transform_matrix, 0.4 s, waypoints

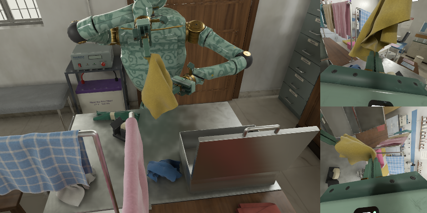R 555 -12 445, 82 11 -57, 57 0 82, 3. L 557 59 273, 70 -72 1, -72 -70 -6, 2. Base. Camera 1322 26 769, -81 0 -59, 2 100 -3
right matrix: -0.089 0.569 0.818 0.555 0.994 0.003 0.106 -0.012 0.058 0.822 -0.566 0.445; gripper: 0.003
left matrix: -0.047 -0.716 0.697 0.557 -0.037 -0.696 -0.717 0.059 0.998 -0.059 0.006 0.273; gripper: 0.002
base: 0.000 0.000 0.000

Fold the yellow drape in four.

right matrix: -0.134 0.564 0.815 0.556 0.987 0.001 0.161 -0.026 0.090 0.826 -0.557 0.437; gripper: 0.004
left matrix: 0.086 -0.764 0.640 0.555 -0.213 -0.642 -0.737 0.073 0.973 -0.073 -0.218 0.292; gripper: 0.003
